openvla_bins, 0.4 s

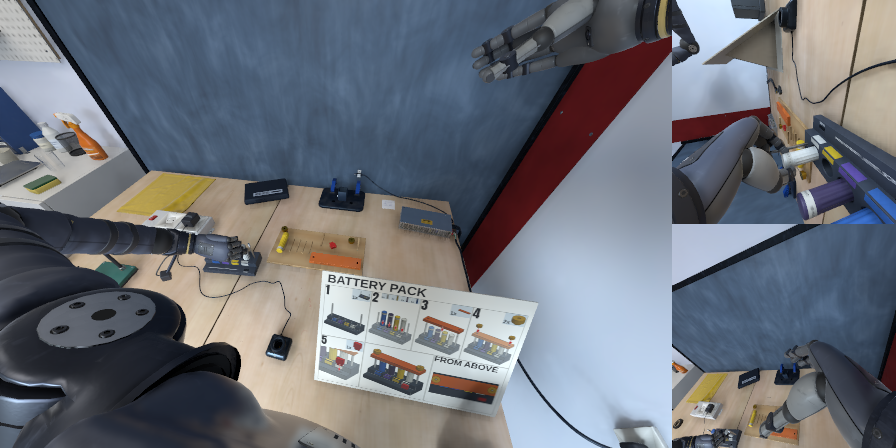R 211 -225 322, -78 23 58, 29 -69 67, 96, tips 15 -12 123, 21 106 124, 4 106 125, -13 107 122, -28 104 102. L -311 80 752, 38 -6 92, -89 -32 34, 9, tips 15 -30 124, 15 -63 125, 6 -45 63, -10 -43 57, -22 -41 52. Base. Head 29 46. Camera 683, 0 -70 -72

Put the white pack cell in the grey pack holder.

128 128 128 128 128 128 255 128 128 128 128 128 128 128 128 128 128 128 128 128 128 128 128 128 128 128 128 128 38 127 137 130 127 119 130 128 128 129 128 128 128 128 128 128 128 128 128 128 128
